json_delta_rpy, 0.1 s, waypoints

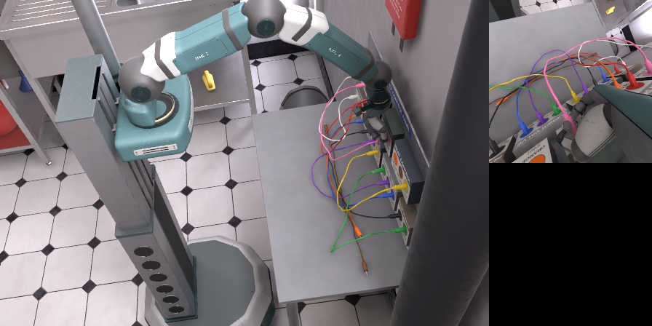R 676 -43 248, 29 -57 -77, -17 76 -63, 0, tips 23 38 106, 18 58 108, 7 45 63. Camera 326 -975 1359, -4 64 -76, 99 -9 -13

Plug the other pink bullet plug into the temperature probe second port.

{"arm": {"position": {"x": 8.5, "y": 0.0, "z": 1.9}, "rotation": {"roll": 0.1, "pitch": -0.4, "yaw": 0.0}, "thumb": {"thumb_x": -1.1, "thumb_y": 23.9, "thumb_z": -18.1}, "index": {"index_x": 6.0, "index_y": -24.8, "index_z": -19.7}, "middle": {"middle_x": 0.0, "middle_y": -0.5, "middle_z": 1.7}}}
